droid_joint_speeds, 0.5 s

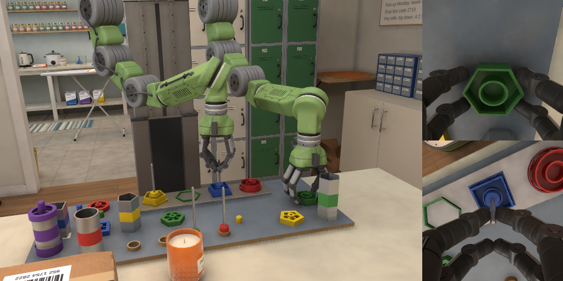R joints -36 12 34 64 126 141 93, 472 86 972, 0 0 -100, 38 93 0, 3, tips 18 -9 147, 18 10 148, -18 7 146, -18 -6 146. L joints 13 12 40 40 144 111 41, 567 309 891, 0 0 -100, 0 100 0, 46, tips 19 30 147, 18 -31 147, -18 -31 147, -18 31 147. Torso joints 826. Base. Camera 1380 -141 1335, -93 21 -30, 23 97 -3

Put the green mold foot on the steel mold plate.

[0.01, 0.00, 0.02, -0.01, -0.02, 0.03, -0.03, 0.82, 0.000, -0.025, -0.001, 0.000, 0.024, -0.001, 0.000, 0.027, 0.001, 0.000, -0.028, 0.001, 0.00, 0.01, -0.01, -0.01, 0.00, 0.00, 0.00, 0.81, -0.001, -0.015, -0.002, 0.000, 0.014, -0.002, 0.000, 0.014, -0.002, 0.000, -0.017, -0.002, 0.000, 0.000, 0.000, 0.000]
